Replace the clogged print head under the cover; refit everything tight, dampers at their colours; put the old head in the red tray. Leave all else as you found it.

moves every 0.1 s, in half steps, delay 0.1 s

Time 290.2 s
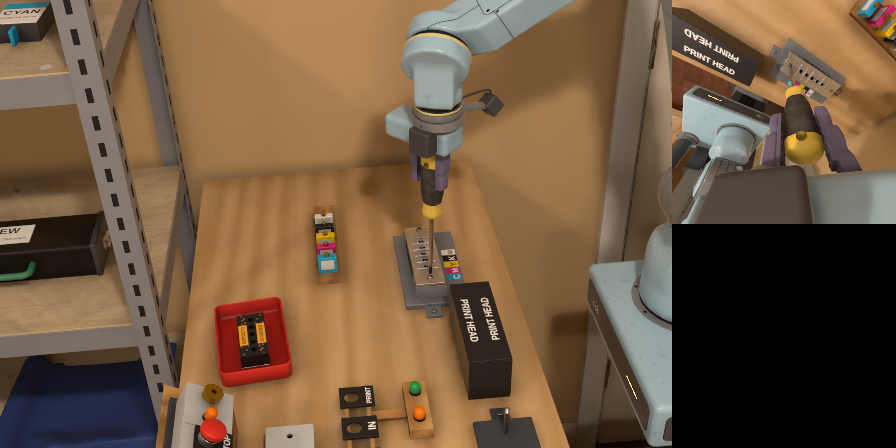C535 R525675516500600500416500554031e599590518

R503500512498406500500
R501500514500406498500
R499500514500406498500
R497500512500404500500
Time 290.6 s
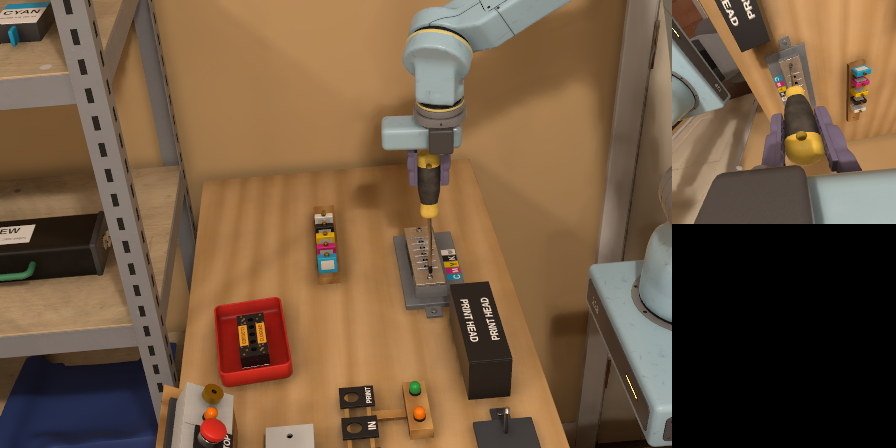C535 R525675519500600500401500486031e599590519

R493500510500406500500
R491500511500404500500
R491500509498404498500
R494500506498432500500
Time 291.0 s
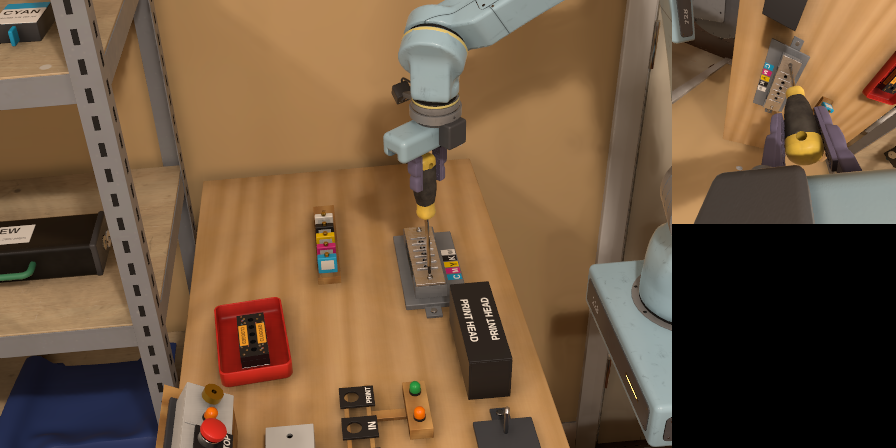C535 R524675521500600500440500420031e597590520

R496502502500470500500
R500506500
R500512498
R504512498500530500500
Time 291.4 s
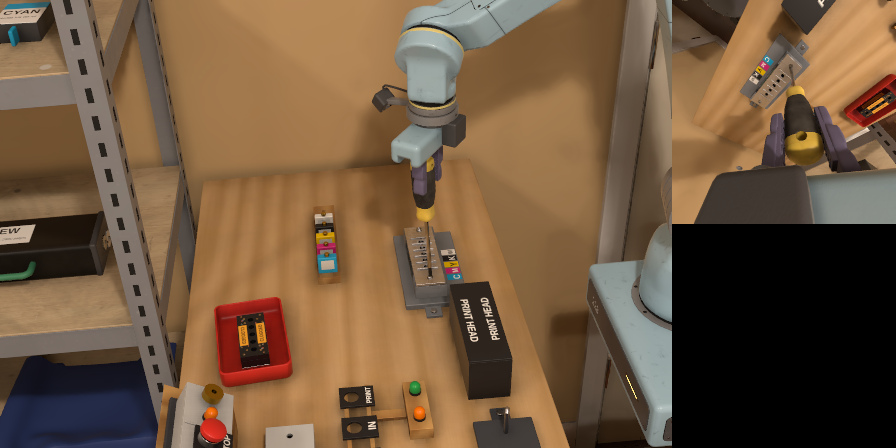C535 R523676521500600500445500416031e596590520

R508506496500570500500
R509506491500594500500
R509506489500598500500
R507506488500596500500
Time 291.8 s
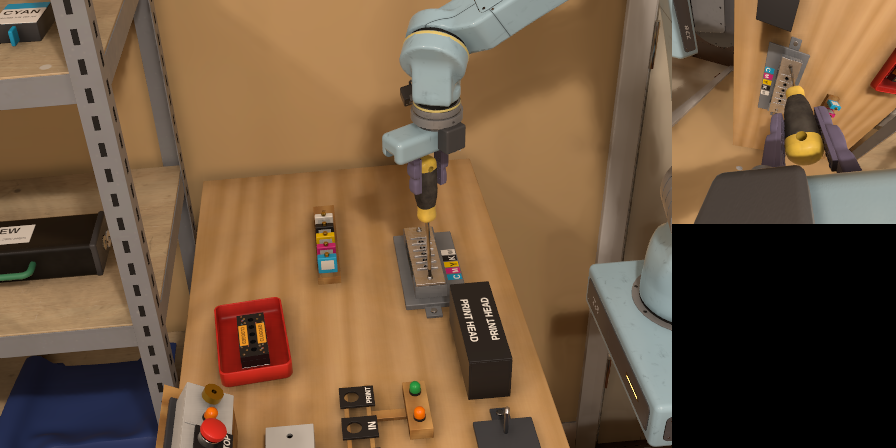C535 R525676519500600500407500462031e598590519

R503506488500596500500
R501506486500594498500
R499506486500598500500
R497506486500598500500
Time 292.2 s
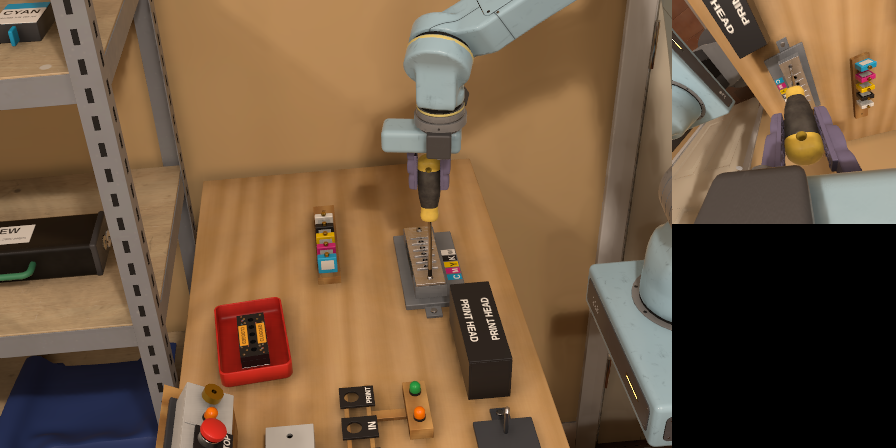C535 R525676517500600500405499532031e598590518

R495506488498596500500
R493506488498598500500
R491506491498598500500
R487506491498600498500
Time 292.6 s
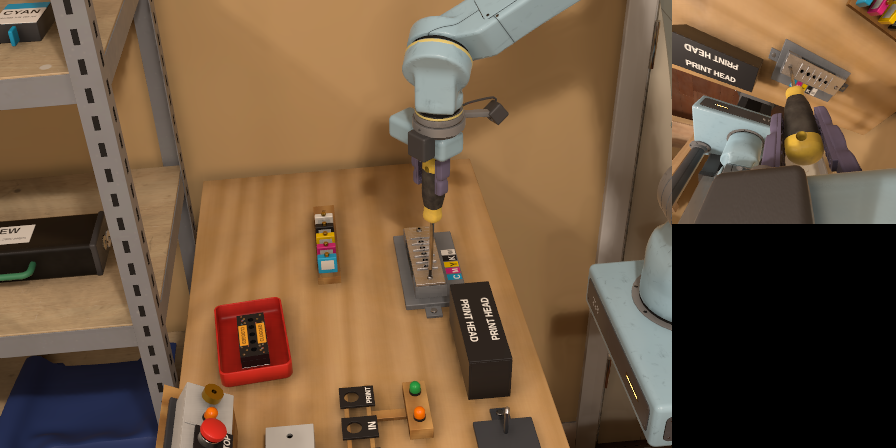C535 R524676514499600501451499587031e597590517

R488506493498600500500
R488506495498602500500
R486506499498604500500
R484506501498606500500
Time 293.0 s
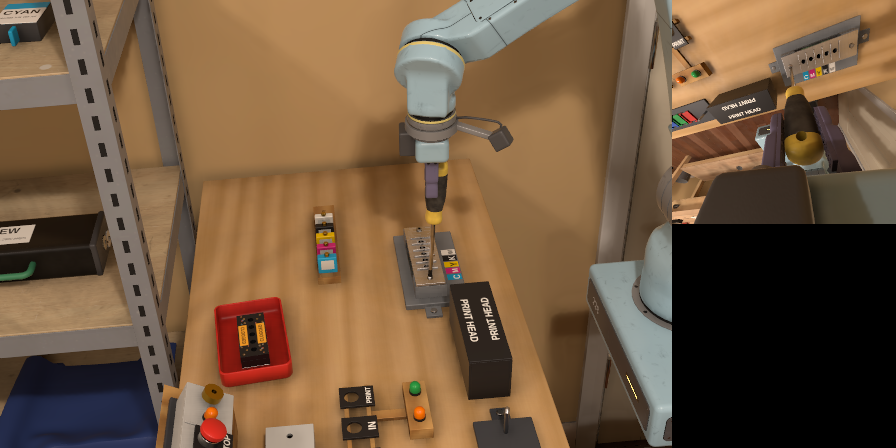C535 R521676514500600501524499597031e594591516

R486506505498604500500
R488506507498606502500
R489506509498606502500
R491506509500604502500
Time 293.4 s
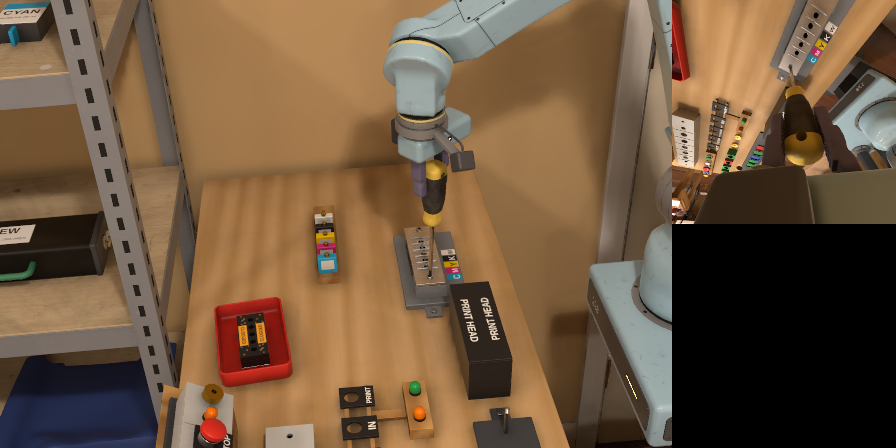C535 R519676515500600500585500553031e592591514

R493506512500606502500
R497506514498604502500
R499506514498606502500
R501506514500604502500
